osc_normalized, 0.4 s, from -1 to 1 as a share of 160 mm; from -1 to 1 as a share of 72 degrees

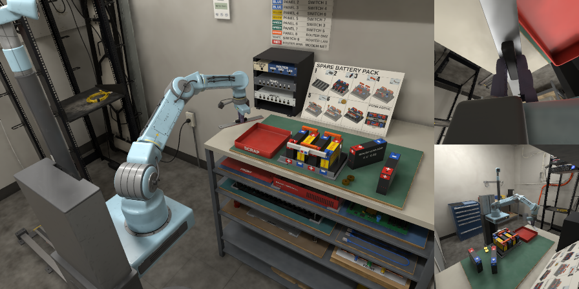R 736 47 104, 0 0 -100, -55 -83 0, 13. Base. Camera -376 -727 836, 64 54 -54, 60 -80 -9

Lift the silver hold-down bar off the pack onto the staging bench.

[0.065, 0.542, -0.262, -0.002, 0.002, 0.363, 1.00, 0.000, 0.000, 0.000]
